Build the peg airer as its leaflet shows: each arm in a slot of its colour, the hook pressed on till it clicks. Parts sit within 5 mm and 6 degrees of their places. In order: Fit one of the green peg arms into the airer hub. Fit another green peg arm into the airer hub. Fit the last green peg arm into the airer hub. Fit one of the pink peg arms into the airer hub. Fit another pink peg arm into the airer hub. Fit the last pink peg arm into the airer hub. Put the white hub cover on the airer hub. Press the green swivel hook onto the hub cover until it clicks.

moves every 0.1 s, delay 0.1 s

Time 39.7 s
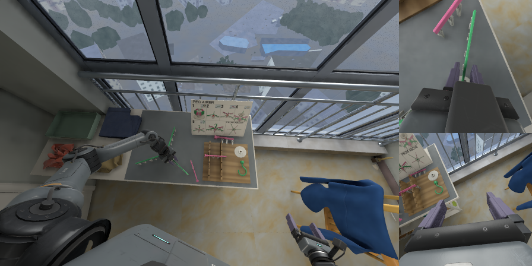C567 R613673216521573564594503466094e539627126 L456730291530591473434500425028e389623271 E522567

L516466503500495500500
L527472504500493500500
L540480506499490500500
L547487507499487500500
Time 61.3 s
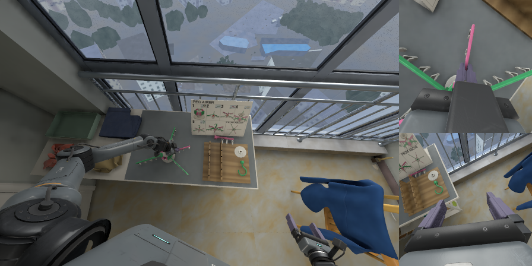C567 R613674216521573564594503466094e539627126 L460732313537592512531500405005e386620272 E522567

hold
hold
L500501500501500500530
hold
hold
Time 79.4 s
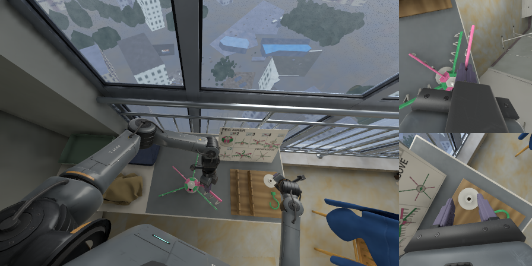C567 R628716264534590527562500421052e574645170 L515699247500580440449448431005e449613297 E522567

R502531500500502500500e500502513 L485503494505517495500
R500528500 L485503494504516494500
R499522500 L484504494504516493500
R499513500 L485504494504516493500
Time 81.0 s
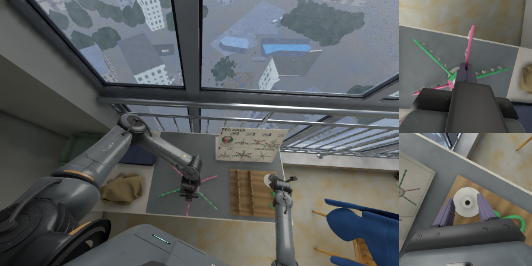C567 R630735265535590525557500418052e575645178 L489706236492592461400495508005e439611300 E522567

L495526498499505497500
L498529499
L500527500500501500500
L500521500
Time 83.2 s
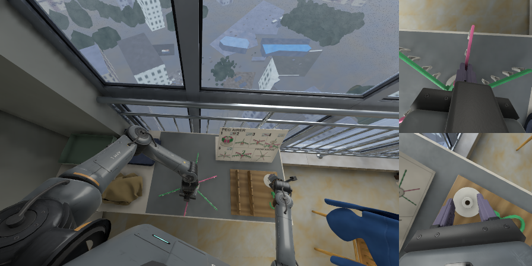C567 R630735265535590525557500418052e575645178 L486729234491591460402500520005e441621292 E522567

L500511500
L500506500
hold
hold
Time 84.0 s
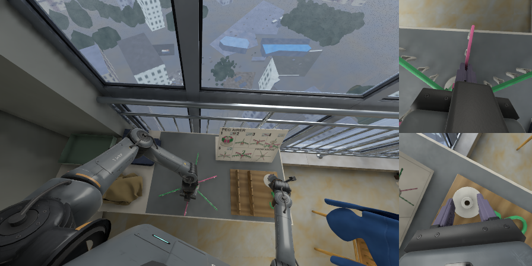C567 R630738265535590525557500418052e576645179 L486734234492591460402500520005e442623290 E522567

R500515499
R500511500
hold
R500501500
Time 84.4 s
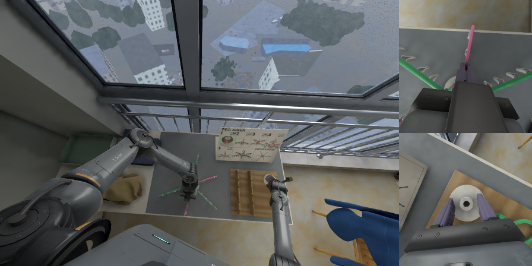C567 R630744264535590525557500418052e576645183 L486734234492591460402500520005e442623290 E522567

hold
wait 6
R500500499500500500460 L500501500500500500527
R500500499500500500460
R500500500500500500460
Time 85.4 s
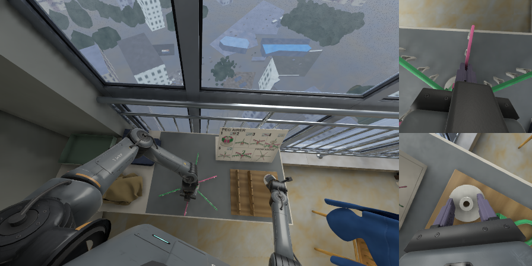C567 R630745264535590525557500418052e576645183 L486734234492591461402500520005e442623290 E522567

hold
R500500500500500500460
R500500500500500500468
hold
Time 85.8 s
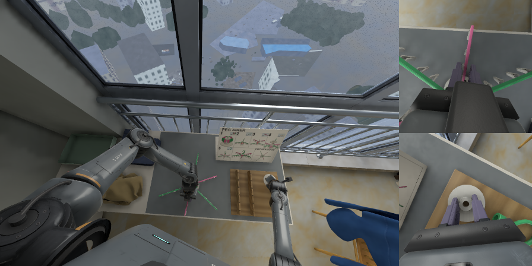C567 R630745264535590525557500418030e576645183 L486734234492592461402500520028e442623290 E522567

hold
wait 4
R500492500 L500491500
R500482500e496501489 L500481500
R500471500e496500483 L500470501
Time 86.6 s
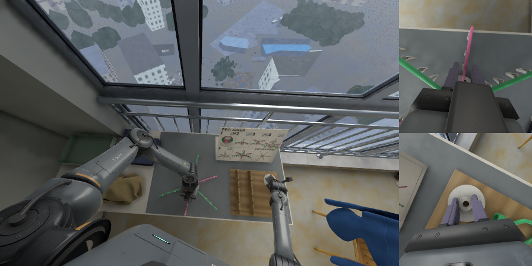C567 R630744264535590525557500418030e576645182 L486733234491591460402500520032e441622291 E522567

R500463500e498499480 L497463501500499500500
R501457500e498499481 L490464503502498499500
R499455500e497499483 L482470506505496499500
R493458500500499500500e496499484 L470480510508494499500
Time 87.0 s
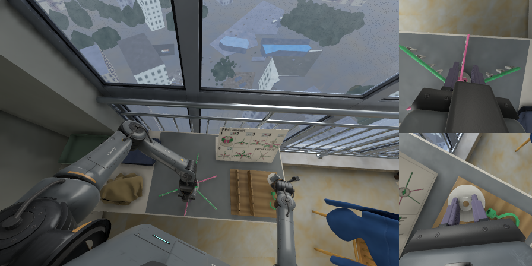C567 R630728264535590525558500418030e575645174 L484718235493592462402501519032e436616297 E522567

R486464500500498500500e494499486 L462490514510492499500
R474474499500496500500e492499485 L455496515511490499500
R463484499500494500500e493498482 L452498517512490499500
R454492498500493500500e496497480 L451499517513489500500
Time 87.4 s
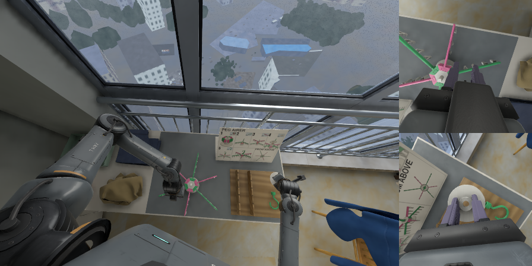C567 R624712264535590526560500420030e572645167 L469712240499597475400500507032e417609299 E522567

R449495498500492500500e500495480 L452499517513489500500e442485482
R447497497500492500500e504494483 L452499517513490501500e438484473
R446499498500492500500 L451499517513490501500e437481464
R446499498500491500500 L451499517513489502500e444477464
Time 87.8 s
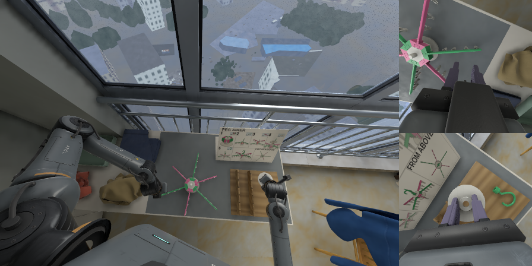C567 R602708263532590530569500428030e572642158 L447711248500600494400500490032e391602291 E522567

R446498498500491500500 L451499518513489502500e453475465
R446499498500492501500 L451499518513490502500e461476466
R446500498500492501500 L449498518513490503500e469479469
R446500498500491500500 L449497519513490504500e477483473
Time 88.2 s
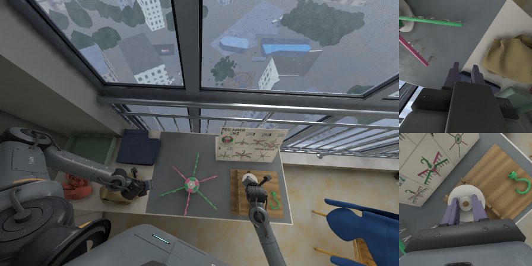C567 R581708262528590534577500436030e579640157 L428711254497599511403500476032e370592275 E522567

R447499498499491500500 L451498519513490504500
R446500498499492500500 L454498517512490504500
R445501498500492500500 L458498515511491504500
R446501497500491500500e495507534 L468499512509493503500
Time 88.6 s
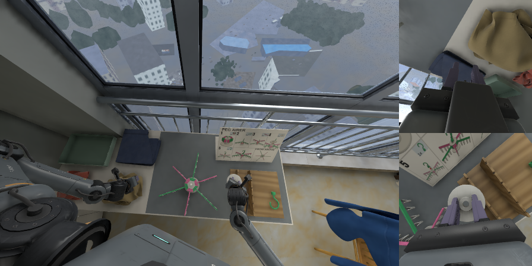C567 R554708261522590537585500448030e585640168 L403709263486594530409499459032e362585266 E522567

R446501496499491500500e491507537 L477500508506496502500
R445502497499492500500e490506543 L488500504503498502500e498500495
R446502498500492500500e485506542
R445502497500491500500e481505540
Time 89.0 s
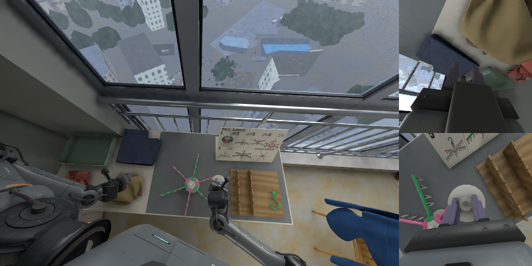C567 R530709259518590539591500459030e583643185 L392709266480591537412500453032e361584264 E522567

R445502496499491500500e476504534
R447503498499492500500e470505524
R449505497500492501500e466507512
R457510497500493501500
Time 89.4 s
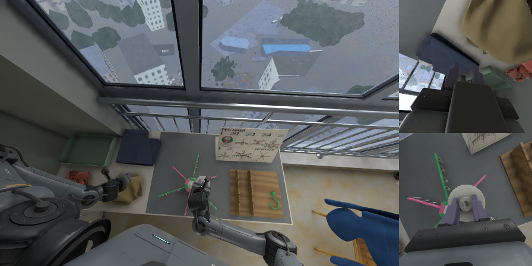C567 R506710258513590541596499472030e572645200 L393709267480591537412500453032e361585264 E522567

R468515497500495501500
R481518499500497500500
R491519499
R497516500
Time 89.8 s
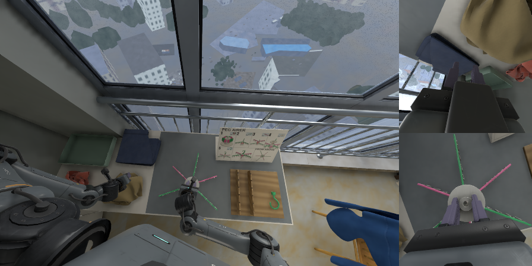C567 R492716257509590542598500479030e560647199 L392708266479591537412500453032e361584264 E522567

R499511499
L500500500
R501501500
hold
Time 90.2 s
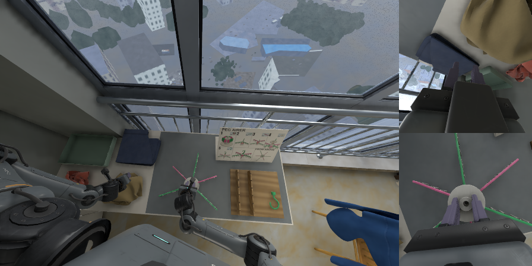C567 R491721257509590542598500479030e558648196 L393709266480591537412500453032e361584264 E522567

hold
R500501500
R500503501
R500503501
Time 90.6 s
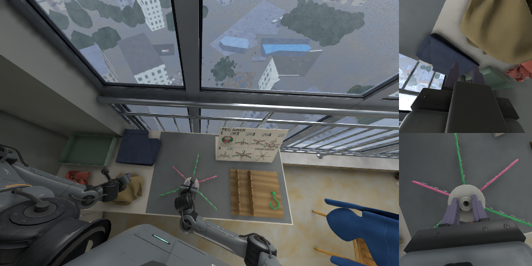C567 R491721257509590542598500479030e558648195 L392709266480591537412500453032e361584264 E522567

R500503501
R500504500
R500505499
R500508500
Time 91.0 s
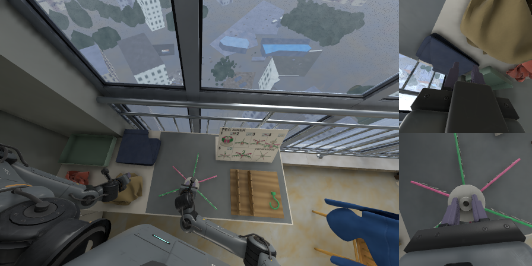C567 R491723257509590542598500479030e557648195 L392709266480591537412500453032e361584264 E522567

R500510500
R500510500
R501509500
R500505500
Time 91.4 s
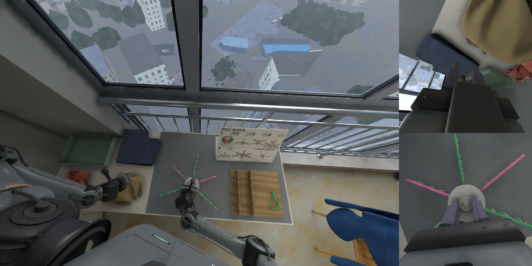C567 R491727257509590542598500479030e556649193 L392709266480591537412500453032e361584264 E522567

hold
hold
R500501500500500500516
hold
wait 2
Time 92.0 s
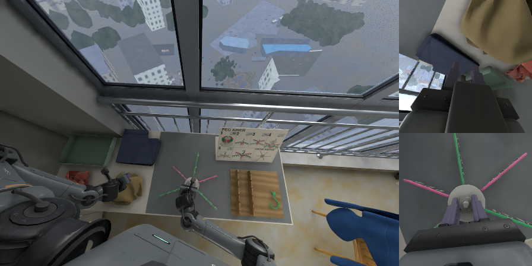C567 R491728257509590542598500479030e555649193 L393709266480591537412500453032e361584264 E522567

hold
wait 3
R500499499
R500492499
R502483500
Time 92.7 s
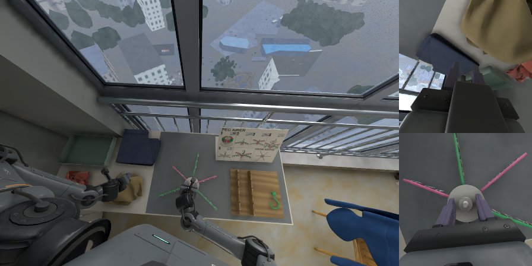C567 R491728257509590542598500479046e555649193 L392709266480591537412500453032e361584264 E522567

R508476500e514498504
R516474499500499500500
R527478497
R539483497501499500500
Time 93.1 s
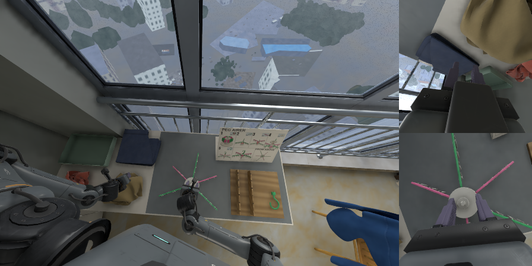C567 R493720257509590542598500480046e562648195 L392709266480591537412500453032e361584264 E522567

R546488495
R550492494501498499500
R551494494e541486468
R552495494501499500500
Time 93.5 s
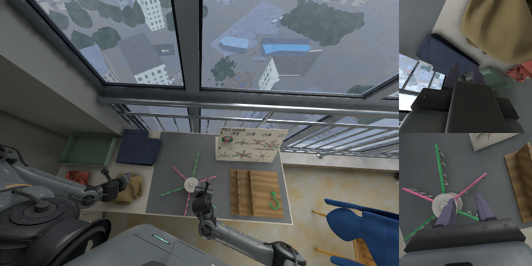C567 R511713255508590543598500481046e581643190 L393709266480591537412500453032e361584264 E522567

R552496494501498500500
R552497495501498500500
R552497495501499500500
R551498494501499500500
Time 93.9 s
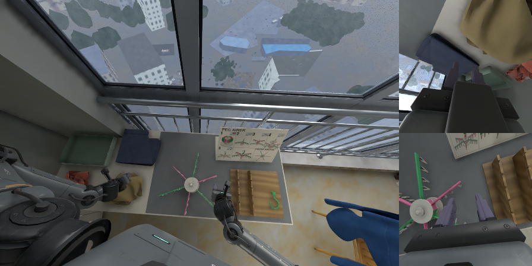C567 R537710252507589545599500485046e597634174 L393709266480591537412500453032e361584264 E522567

R551499494501498500500
R552499494501498500500
R552500494501498500500
R551501494
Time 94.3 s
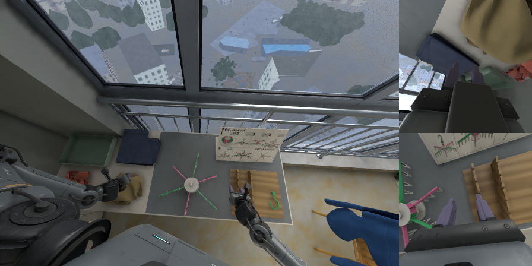C567 R560710250506588546599500487046e611621164 L392709266480591537412500453032e361584264 E522567

R551502494501499500500
R552503495501498500500
R552503495
R552503494501499500500
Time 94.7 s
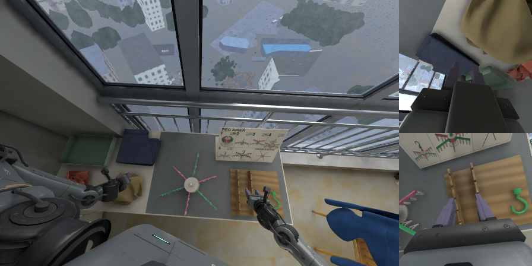C567 R582710247505588548599500490046e620607161 L392709266480591537412500453032e361584264 E522567

R551505494501498500500
R551506494
R551506495501499500500
R550507494501498500500
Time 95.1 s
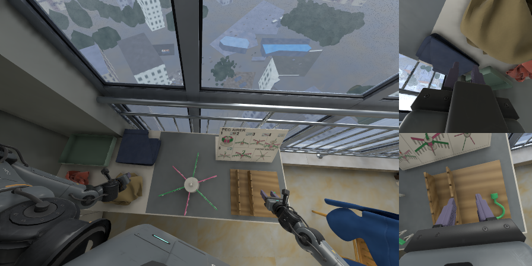C567 R602712245504587548600500492046e624598160 L392709266480591537412500453032e361584264 E522567

R545511494
R537516496500499500500
R524523497
R514529499501499499500
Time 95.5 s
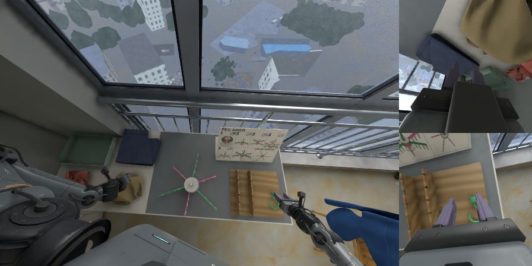C567 R625717243502587549600501494046e625597161 L393709266480591537412500453032e361584264 E522567

R506532499
R501531499
R500525500
R500517500
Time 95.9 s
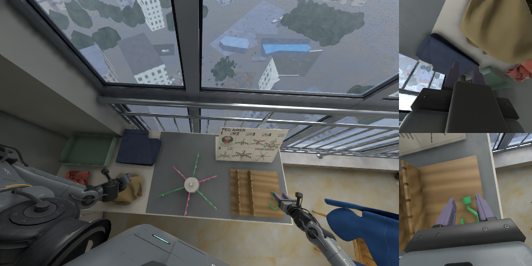C567 R629731242502586550600500495046e621608165 L392709266480591537412500453032e361584264 E522567

R501508500
hold
R500500500
hold
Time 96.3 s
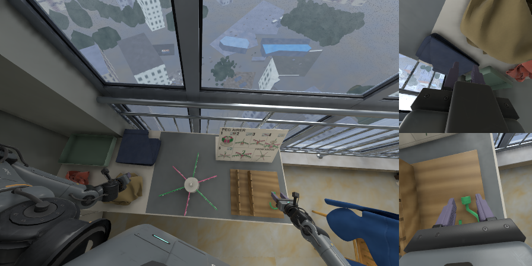C567 R629735242503586550600500495046e619612167 L393709266480591537412500453032e361584264 E522567

hold
hold
R500506500
R500512500
R498517500
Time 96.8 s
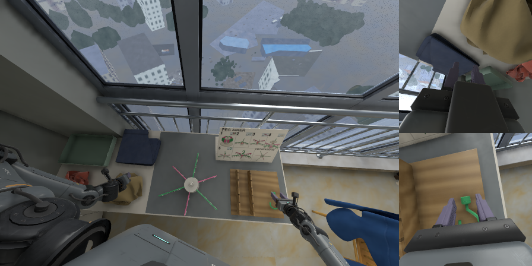C567 R629737242503587550600500495046e618613167 L393709266480591537412500453032e361584264 E522567

R499519500
R499516499
R500511500
hold
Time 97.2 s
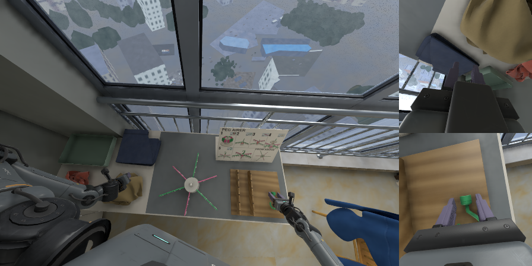C567 R628744242503586550600500495046e614618170 L392709266480591537412500453032e361584264 E522567

R500501500
hold
hold
R500500500500501500460
R500500500500501500460
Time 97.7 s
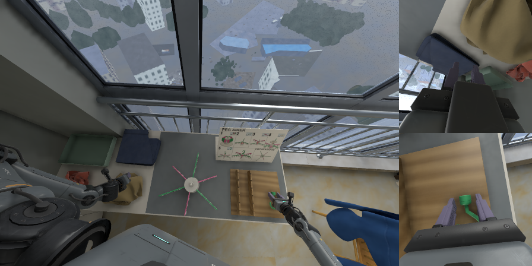C567 R629745242503586550600500495046e613620171 L392709266480591537412500453032e361584264 E522567

R500500500500500500460
R500500500500500500460
hold
hold
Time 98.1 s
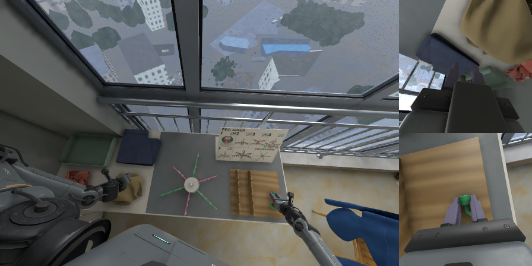C567 R629745242503586550600500494025e613620171 L392709266480591537412500453032e361584264 E522567

hold
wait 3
R500492500
R500482500
R501471500
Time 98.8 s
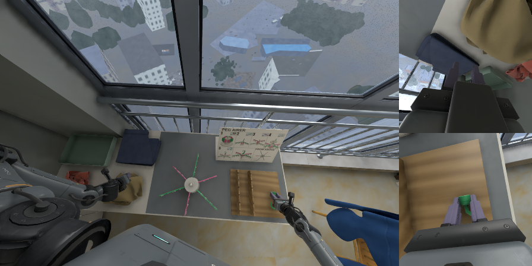C567 R628743242503586550600500494025e614618170 L392709266480591537412500453032e361584264 E522567

R501462500
R500456500
R500454500
R498457500499501501500
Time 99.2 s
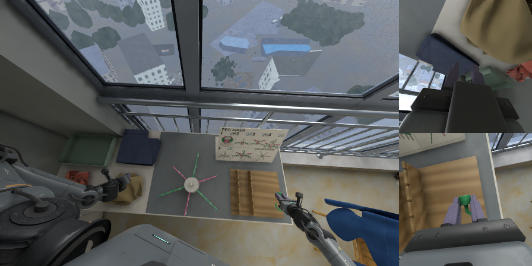C567 R629728242504587550600499494025e622606164 L392709266480591537412500453032e361584264 E522567

R495462500498503501500
R489471501496506501500
R484481501494509501500
R479491501493513501500
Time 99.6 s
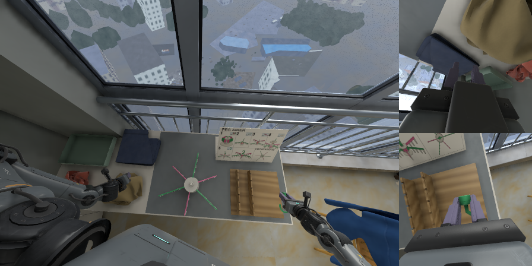C567 R625710242506589546599500487025e627592160 L393709266480591537412500453032e361584264 E522567

R475498501491515502500
R473500500491516503500
R474500500491516503500
R474500500490516504500
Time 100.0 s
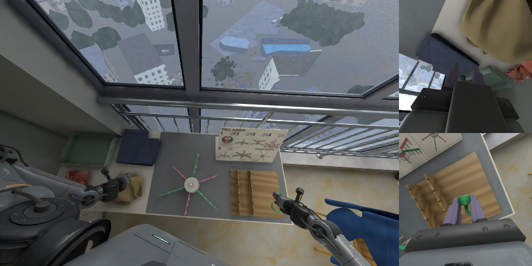C567 R616709242511593534595500467025e627595162 L392709266480591537412500453032e361584264 E522567

R472500501491516505500
R472500501491516505500
R472501500491516505500
R472500500492516506500
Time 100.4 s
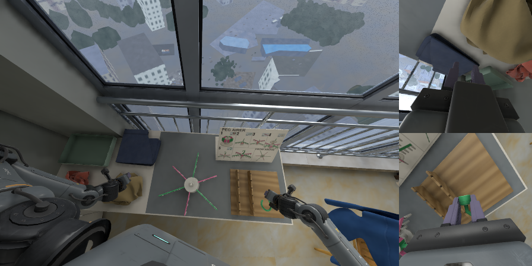C567 R604709242511598518584500445025e624604168 L392709266480591537412500453032e361584264 E522567

R471501500492516507500
R471501501493516507500
R471500501493516507500
R471500501493516508500
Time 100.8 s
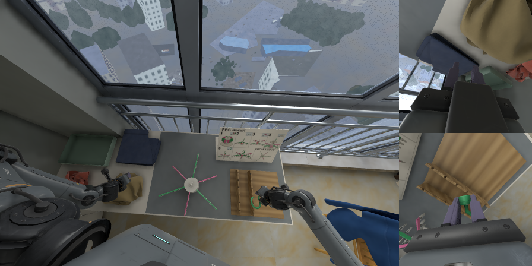C567 R589709242503600504566501424025e619614175 L392709266480591537412500453032e361584264 E522567

R471500501494516508500
R470500501495516508500e496505517
R470500502495516509500e502498518
R471500503496516509500e503497515
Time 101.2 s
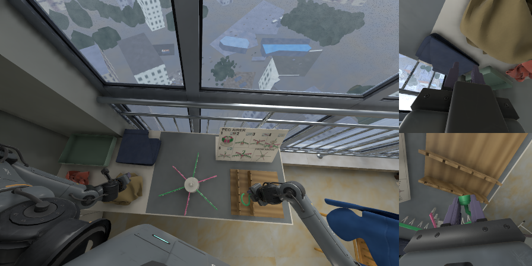C567 R576709243491599496545500411025e615619182 L392709266479591537412500453032e361584264 E522567

R470500502497516509500e500500509
R470500502497516510500
R470500503498516510500
R470500503499516510500
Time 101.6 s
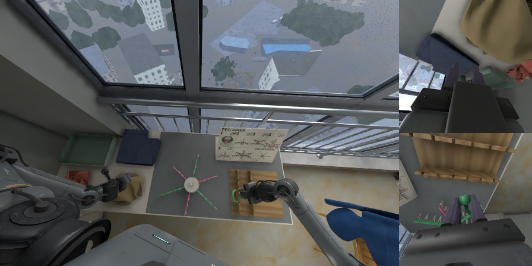C567 R565709244478597494525500403025e615619187 L392709266480591537412500453032e361584264 E522567

R470499503499516510500
R471500504499515510500
R470500505500516510500
R470500505501516510500
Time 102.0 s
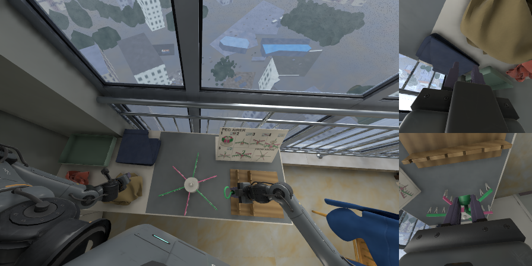C567 R552709245462593499501500400025e611623184 L392709266480591537412500453032e361584264 E522567

R471500504502516509500e487511480
R472499505502516509500
R471500505503516510500
R472500506504516509500
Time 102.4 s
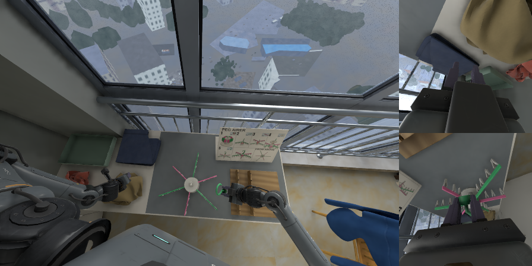C567 R538709247451586512476499403025e606628176 L392709266480591537412500453032e361584264 E522567

R472500505504516509500
R471499505505516509500
R472499506505516508500
R472500505505516508500
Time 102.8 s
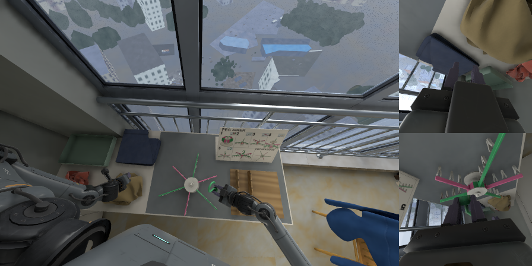C567 R524709250444576532451500413025e600631167 L392709266480591537412500453032e361584264 E522567

R472500506506516508500
R473500505507516507500
R473500505507516507500
R474500506508517507500
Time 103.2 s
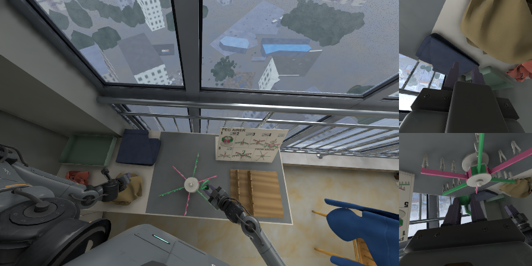C567 R514709252445568549433500426025e589635157 L392709266480591537412500453032e361584264 E522567

R474500506508517506500
R474500505508516505500
R474501505508516505500
R475502505509516504500
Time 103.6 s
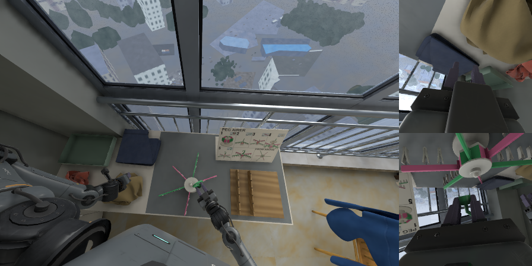C567 R501709255455554571415500447025e573638149 L392709266479591537412500453032e361584264 E522567

R477503505508515503500
R481509504507512503500
R486515503505509502500
R492519501503505501500
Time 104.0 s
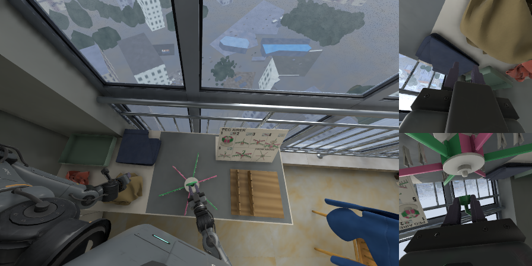C567 R493711257468544584407500464025e554641146 L392708266479591537412500453032e361584264 E522567

R496520500501503500500
R499516500500501500500
R500510500
R501505501
